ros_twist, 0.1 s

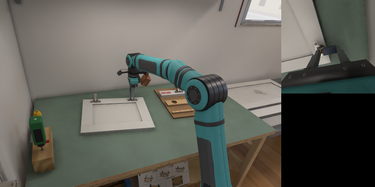R 865 32 874, 3 -1 -100, 96 -27 3, 52. Base. Camera -115 524 1512, 75 -43 -50, -45 -89 8

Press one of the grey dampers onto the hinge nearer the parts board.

twist: {linear: {x: 0.003, y: 0.000, z: 0.037}, angular: {x: 0.00, y: 0.00, z: 0.00}}
gripper: {position: 0.042}
cmd_vel: {linear: {x: 0.000, y: 0.000}, angular: {z: 0.00}}
